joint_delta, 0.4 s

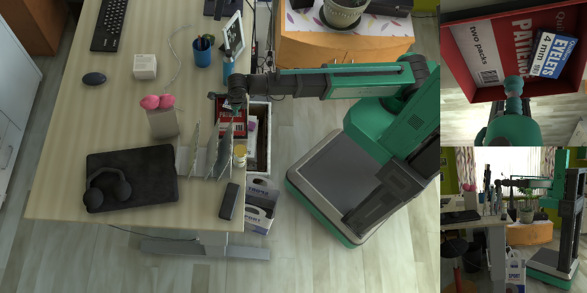R joints -53 94 77 77 0 -94 0, 428 508 1003, 0 0 -100, 81 -59 0, 40. Torso joints 655. Camera -121 1052 2346, 32 -27 -91, -66 -75 -1

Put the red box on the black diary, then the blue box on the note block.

R539500508508500500461500
